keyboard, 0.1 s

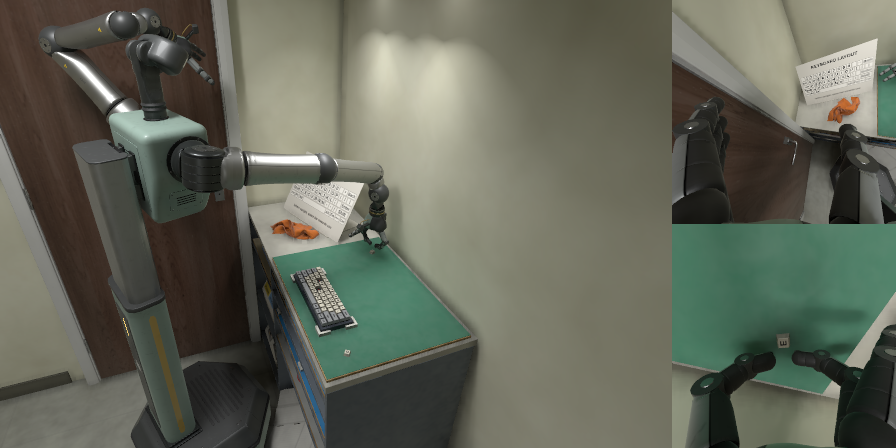R 164 826 1320, -2 100 2, -71 -3 71, 16, tips 0 -18 129, 23 103 129, 0 16 131, -23 103 129. L -468 197 1484, 45 64 62, 47 41 -78, 126, tips 0 76 145, 23 -74 147, 0 -74 147, -23 -74 147. Base. Camera 871, 1 48 88, 100 -2 0

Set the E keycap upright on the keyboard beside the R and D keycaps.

R> a1 f2
